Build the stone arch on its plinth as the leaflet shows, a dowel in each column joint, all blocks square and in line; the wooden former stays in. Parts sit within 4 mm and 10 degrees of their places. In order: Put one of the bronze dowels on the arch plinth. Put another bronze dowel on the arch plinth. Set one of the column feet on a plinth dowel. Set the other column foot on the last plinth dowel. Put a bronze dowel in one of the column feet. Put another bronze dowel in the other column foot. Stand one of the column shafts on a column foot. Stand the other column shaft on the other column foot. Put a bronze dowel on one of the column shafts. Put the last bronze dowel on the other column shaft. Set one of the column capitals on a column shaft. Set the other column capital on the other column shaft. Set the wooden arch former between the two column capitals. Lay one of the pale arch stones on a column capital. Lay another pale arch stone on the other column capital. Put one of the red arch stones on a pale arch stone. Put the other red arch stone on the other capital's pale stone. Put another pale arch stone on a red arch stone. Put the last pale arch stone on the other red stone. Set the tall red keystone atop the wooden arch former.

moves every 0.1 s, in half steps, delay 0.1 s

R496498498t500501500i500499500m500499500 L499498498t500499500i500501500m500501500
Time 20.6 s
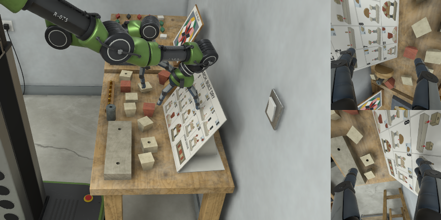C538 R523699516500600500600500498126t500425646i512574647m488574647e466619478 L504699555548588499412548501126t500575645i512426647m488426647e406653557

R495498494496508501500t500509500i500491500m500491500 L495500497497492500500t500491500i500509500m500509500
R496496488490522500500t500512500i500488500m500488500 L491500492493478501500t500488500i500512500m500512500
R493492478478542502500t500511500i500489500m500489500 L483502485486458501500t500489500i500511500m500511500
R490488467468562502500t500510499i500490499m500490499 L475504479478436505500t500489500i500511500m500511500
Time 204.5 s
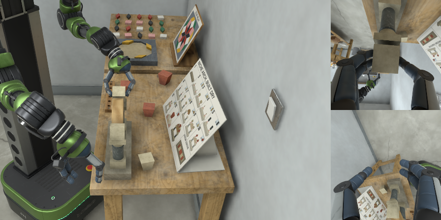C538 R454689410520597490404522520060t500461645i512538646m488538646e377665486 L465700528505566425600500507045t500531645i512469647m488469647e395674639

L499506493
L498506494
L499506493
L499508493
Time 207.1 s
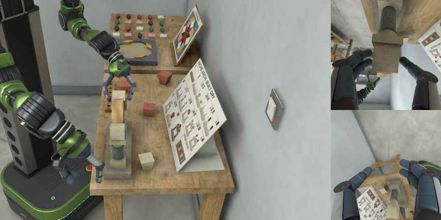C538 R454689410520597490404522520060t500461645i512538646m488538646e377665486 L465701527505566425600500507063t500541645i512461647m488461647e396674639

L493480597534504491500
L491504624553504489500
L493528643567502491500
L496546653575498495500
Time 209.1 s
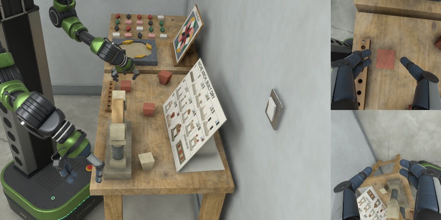C538 R454689410520597490404522520060t500461645i512538646m488538646e377665486 L464734607497588547600500507065t500542645i512460647m488460647e387672640

hold
hold
L500500500
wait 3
L498500501
hold
hold
L498518501t500498500i500501500m500501500
L500536500t500493500i500505500m500505500
L500550500t500497500i500502500m500502500
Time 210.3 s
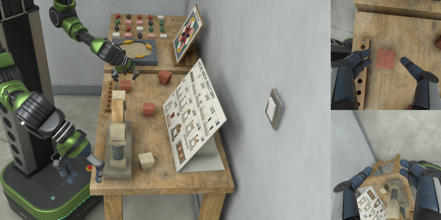C538 R454689410520597490404522520060t500461645i512538646m488538646e377665486 L464734607497588547600500507065t500542645i512460647m488460647e387672640

L500554500t500492499i500507499m500507499
L500552500t500501500i500501500m500501500
L500544500
L498530501t500503501
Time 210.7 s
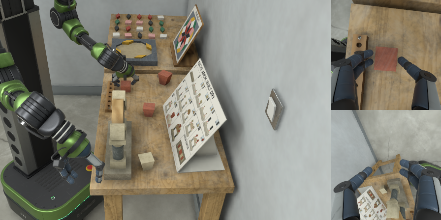C538 R454689410520597490404522520060t500461645i512538646m488538646e377665486 L464743607497588547600500507054t500536645i512465646m488465646e389673639

L498516501
hold
Lt500496500i500504500m500504500
Lt500495500i500505500m500505500
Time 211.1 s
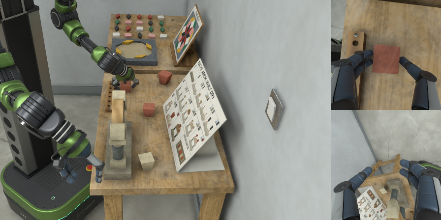C538 R454689410520597490404522520060t500461645i512538646m488538646e377665486 L464746607497588547600500507057t500538646i512464647m488464647e389673638

Lt500495500m500505500
Lt500495500i500505500m500505500
Lt500495500i500505500m500505500
Lt500499500i500501500m500501500
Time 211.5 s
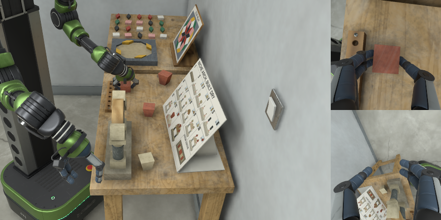C538 R454689410520597490404522520060t500461645i512538646m488538646e377665486 L464746607497588547600500507047t500533646i512469647m488469647e389673638

Lt500493498i500504499m500505499
Lt500487497i500509498m500509498
Lt500483495i500512497m500512497
Lt500485496m500512497
Lt500484496i500513497m500513497
Lt500485496
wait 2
L498480501
L500456497498498501500
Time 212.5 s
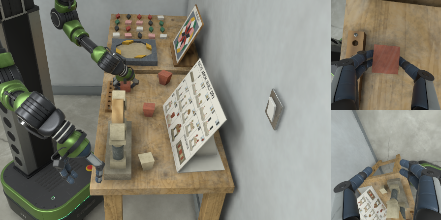C538 R454689410520597490404522520060t500461645i512538646m488538646e377665486 L464746607497588547600500507045t500531645i512469646m488469647e389673638

L502420473492496499500
L502392445483494498500
L502376412473494495500
L502370389465496494500
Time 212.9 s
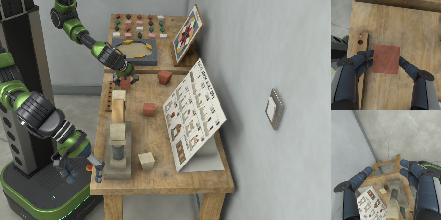C538 R454689411520597490404522520060t500461645i512538646m488538646e377665486 L464734602497591542600500509045t500531645i512469646m488469647e390673639

L501370375459498497500
L500372368456500496500
L502374364453504496500
L501378362452506497500
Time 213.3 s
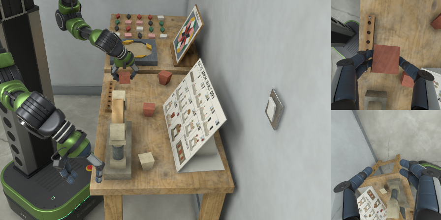C538 R454689410520597490404522520060t500461645i512538646m488538646e377665486 L465715583499597523599499510045t500531645i512469646m488469647e397676635

L501380359451506496500
L498382359449506497500
L498384359448506495500
L499388356448506495500
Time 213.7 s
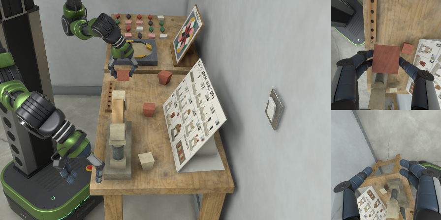C538 R454689410520597490404522520060t500461645i512538646m488538646e377665486 L465699563502600501600498508045t500531645i512469646m488469647e404678628

L499396350446504496500
L498414346448502498500
L497456354456500499500
L497502373468498502500
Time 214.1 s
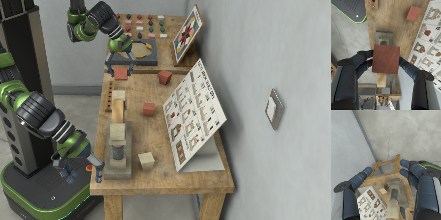C538 R454689410520597490404522520060t500461645i512538646m488538646e377665486 L465682536504595470600498506045t500531645i512469646m488469647e413679613

L497538408
L498552446
L499542476496498501500
hold
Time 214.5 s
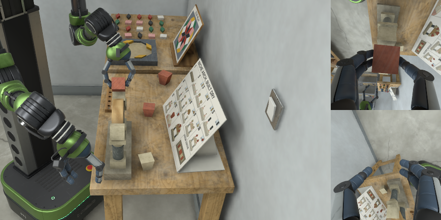C538 R454689410520597490404522520060t500461645i512538646m488538646e377665486 L465687521503592461600500507045t500531645i512469646m488469647e414679610

hold
hold
hold
hold
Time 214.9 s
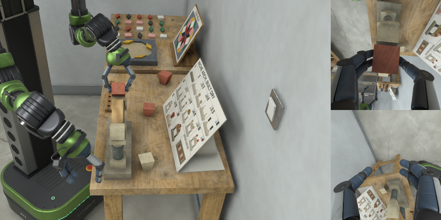C538 R454689410520597490404522520060t500461645i512538646m488538646e377665486 L465689521503592460600500508045t500531645i512469646m488469647e414679611

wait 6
L498496504
hold
hold
hold
hold
L498502501
L500506500498500501500
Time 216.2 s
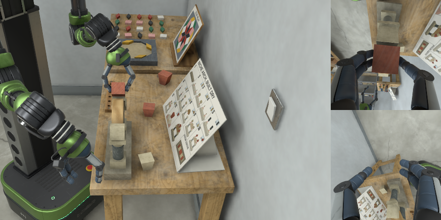C538 R454689410520597490404522520060t500461645i512538646m488538646e377665486 L465689521503592460600500508045t500531645i512469646m488469647e414679611

L500510500
L501510502500500503500
L500510500
L500510500
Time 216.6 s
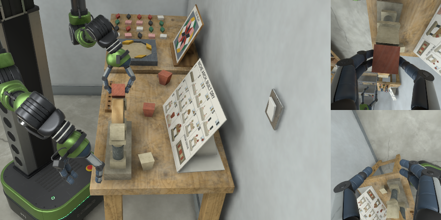C538 R454689410520597490404522520060t500461645i512538646m488538646e377665486 L465691521502592460600501507045t500531645i512469646m488469647e414679612

L500510500
L500510500
L498508501
L498504501
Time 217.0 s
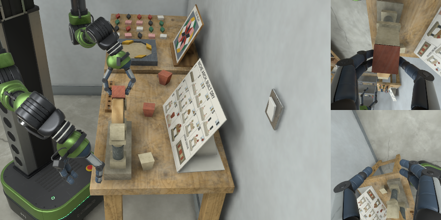C538 R454689410520597490404522520060t500461645i512538646m488538646e377665486 L465692520502592460600501507045t500531645i512469646m488469647e414679612

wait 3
L500500503t500489498i500510498m500510498
Lt500496499i500503499m500504499
Lt500501500i500499500m500499500
Lt500502500i500498500m500498500
Lt500503500i500497500m500497500
Lt500504500i500496500m500496500
Lt500507500i500494500m500494500
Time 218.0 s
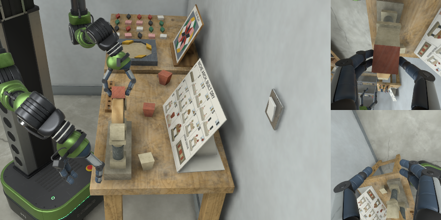C538 R454689410520597490404522520060t500461645i512538646m488538646e377665486 L465693520502592460600501507050t500534645i512467646m488466647e413679612

hold
hold
hold
hold
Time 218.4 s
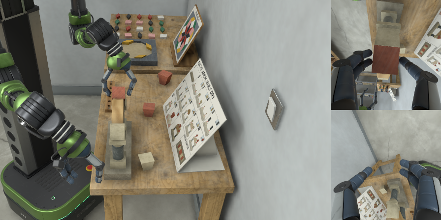C538 R454689410520597490404522520060t500461645i512538646m488538646e377665486 L465693520502592460600501507062t500540645i512461646m488461647e413679612

hold
L497482510
L499466521t500502500i500498500m500498500
L500454546501502504500
L507458571504498512500
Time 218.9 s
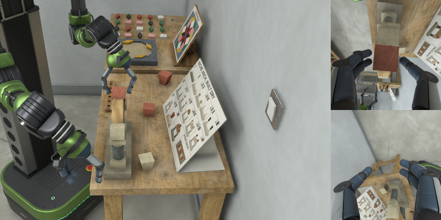C538 R454689410520597490404522520060t500461645i512538646m488538646e377665486 L465689523502592460600501507064t500541645i512460646m488460647e413679612

L524496595509474518500
L545538612515446522500
L558576612516418518500
L566596603516402513500
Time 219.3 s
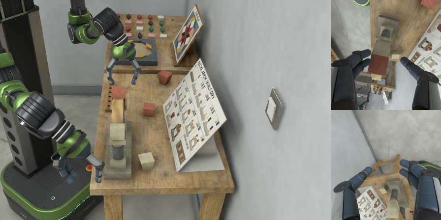C538 R454689410520597490405522520060t500461645i512538646m488538646e377665486 L469690535499593464597509522065t500542645i512460646m488460647e412679614

L566606590512392503500
L567608582509388495500
L567612579507388487500
L566614578505390478500
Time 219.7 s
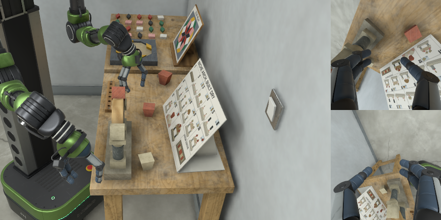C538 R454689410520597490404522520060t500461645i512538646m488538646e377665486 L481708551516595475565509576065t500542645i512460646m488460647e410679617

L564620575504394469500
L560620570503400465500
L545606554502422468500
L530586538501446476500
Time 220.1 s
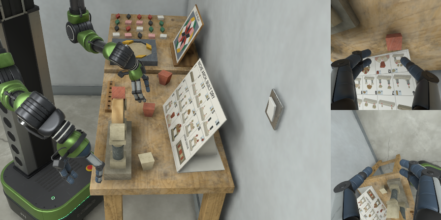C538 R454689410520597490405522520060t500461645i512538646m488538646e377665486 L490725560538592489523502597065t500542645i512460646m488460647e411679617

L516556520500470484500
hold
hold
hold
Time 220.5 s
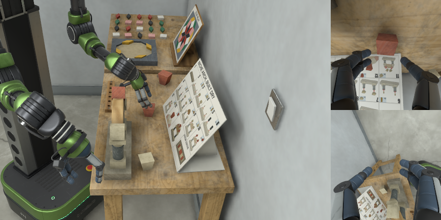C538 R454689410520597490404522520060t500461645i512538646m488538646e377665486 L494734564547588498505500600065t500542645i512460646m488460647e412679615

hold
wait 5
L500518503t500498500i500501500m500501500
L501536502t500493500i500505500m500505500
L501550502500502500500t500498500i500501500m500501500
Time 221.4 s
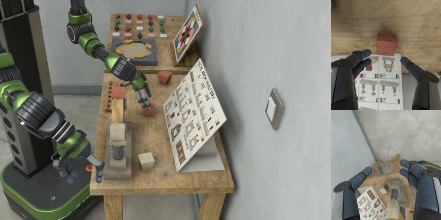C538 R454689410520597490404522520060t500461645i512538646m488538646e377665486 L494735564547588498505500600064t500541645i512460646m488460647e412679615

L501554502t500492500i500506500m500506500
L498550501t500500501i500501500m500501500
L498542501
L498528501t500503500
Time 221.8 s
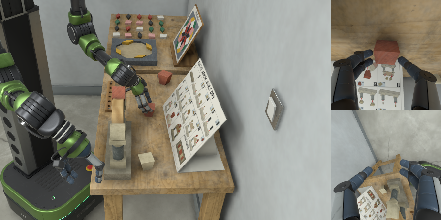C538 R454689410520597490404522520060t500461645i512538646m488538646e377665486 L494743564547588497506500600055t500536646i512464646m488464647e413679614

L498516501
hold
Lt500496500i500504500m500504500
Lt500495500i500505500m500505500
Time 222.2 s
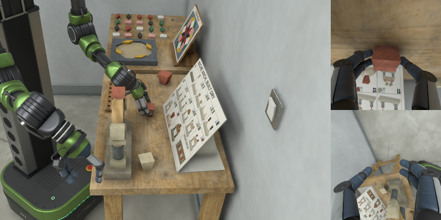C538 R454689410520597490404522520060t500461645i512538646m488538646e377665486 L494746564547588497506500600058t500538645i512463646m488463647e413679614

Lt500495500m500505500
Lt500495500i500505500m500505500
Lt500495500i500505500m500505500
Lt500499500i500501500m500501500
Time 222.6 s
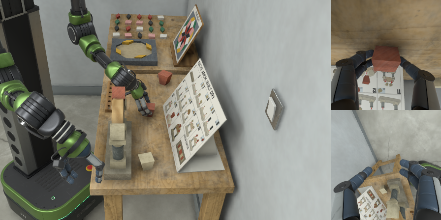C538 R454689410520597490404522520060t500461645i512538646m488538646e377665486 L494746564547588497506500600047t500533646i512468647m488468647e413679614

Lt500494499i500504499m500505499
Lt500488497i500509498m500509498
Lt500484495i500512497m500512497
Lt500485496
Lt500485496i500513497m500513497
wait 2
L498478501
L500456497500502503500
L501422476500516513500
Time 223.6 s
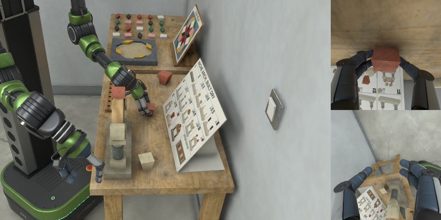C538 R454689410520597490404522520060t500461645i512538646m488538646e377665486 L494745564547588497506500600045t500531645i512469646m488469646e413679614

L503396452501532524500
L504380418507550535500
L504374392514562537500
L502376374520572535500
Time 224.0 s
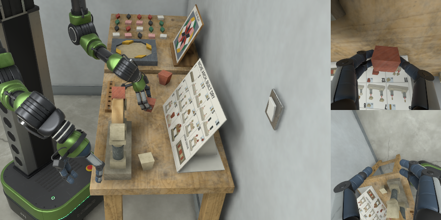C538 R454689411520597490405522520060t500461645i512538646m488538646e377665486 L494730556534594492522500597045t500531645i512469646m488469646e417678609

L500378365523576533500
L497382360526576530500
L493384358527576527500
L489386356528574526500
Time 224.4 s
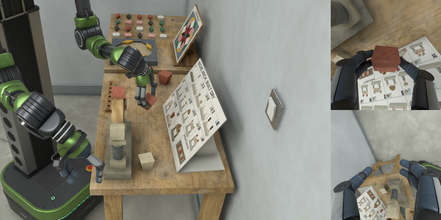C538 R454689410520597490404522520060t500461645i512538646m488538646e377665486 L494712535514599494558496581045t500531645i512469646m488469646e428674591

L486386356527574525500
L477386355526570523500
L470388355526568523500
L459394357527562522500
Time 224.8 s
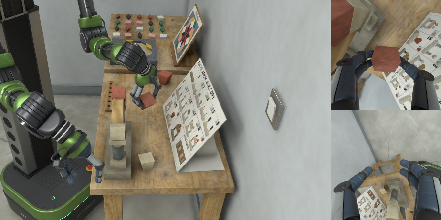C538 R454689410520597490404522520060t500461645i512538646m488538646e377665486 L491696513501600506585496553045t500531645i512469646m488469646e436664570

L447402358527558522500
L424424364532552521500
L402450376535548518500
L394488400534540511500
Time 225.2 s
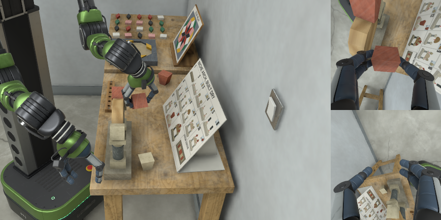C538 R454689410520597490404522520060t500461645i512538646m488538646e377665486 L483682491494597523597500524045t500531645i512469646m488469646e437647550

L402520427529532505500
L431542460520520500500
L460548488
L484538502
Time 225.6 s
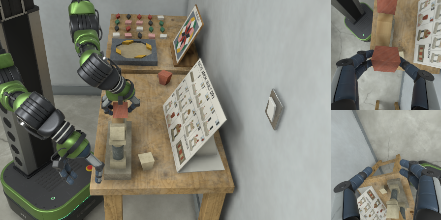C538 R453689410520597490405522520060t500461645i512538646m488538646e377665486 L469685480496592539600501508045t500531645i512469646m488469646e431638540

hold
hold
hold
hold
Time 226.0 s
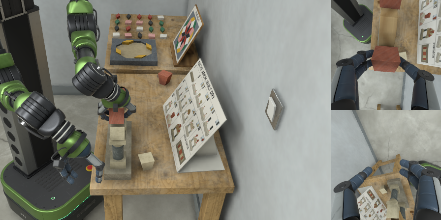C538 R454689410520597490404522520060t500461645i512538646m488538646e377665486 L468689480497592540600501507045t500531645i512469646m488469646e431639541

hold
hold
hold
hold
hold
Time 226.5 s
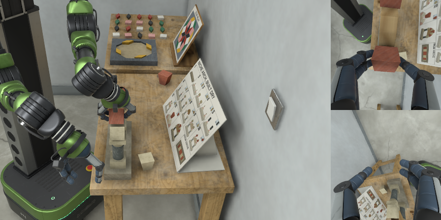C538 R454689410520597490404522520060t500461645i512538646m488538646e377665486 L468689480497592540600501507045t500531645i512469646m488469646e431639541

hold
L499500506498500501500
L501504507
L502508509497500502500
L503510508
L503510508
